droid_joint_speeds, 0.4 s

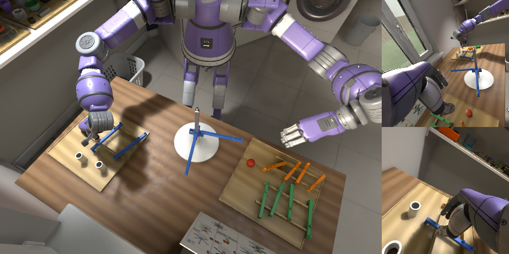R joints 89 47 -84 74 53 -106 144, 507 -414 109, 6 -6 -100, -45 -89 2, 24, tips 15 27 124, 24 67 125, 7 66 125, -10 40 66. L joints 81 54 -30 72 104 -100 -42, 499 318 320, -16 -20 -97, -47 88 -11, 45, tips 15 -17 124, 21 -77 125, 4 -77 125, -12 -78 122. Torso joints 479. Base. Camera 871 60 918, -51 -8 -86, -15 99 -1

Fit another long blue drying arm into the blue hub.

[-0.04, -0.07, 0.05, -0.20, 0.04, -0.02, 0.10, 0.75, 0.000, 0.000, 0.000, 0.000, 0.000, 0.000, 0.000, 0.000, 0.000, 0.000, 0.000, 0.000, 0.00, 0.00, 0.00, 0.00, 0.00, 0.00, 0.00, 0.53, 0.000, 0.000, 0.000, 0.000, 0.000, 0.000, 0.000, 0.000, 0.000, 0.000, 0.000, 0.000, 0.000, 0.000, 0.000, 0.000]
